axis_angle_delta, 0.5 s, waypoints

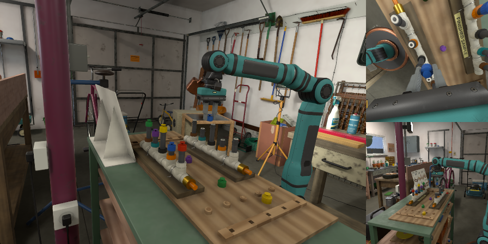R 536 -141 204, 0 -1 -100, 97 -24 0, 28. Camera 1126 525 376, -55 -80 -22, -83 55 6

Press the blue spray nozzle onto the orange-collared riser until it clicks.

position: -2.2 6.8 -3.4; rotation: 0.76 0.28 -0.59 0.2; gripper: 0.0
